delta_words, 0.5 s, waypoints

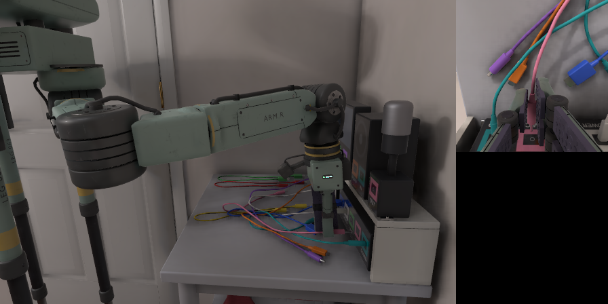R 185 301 522, 10 100 -1, 13 0 99, 8. Base. Camera 350, -1 26 97, 100 4 0

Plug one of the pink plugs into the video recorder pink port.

R right 10 near 2 ccw 1 close 8 B500500500
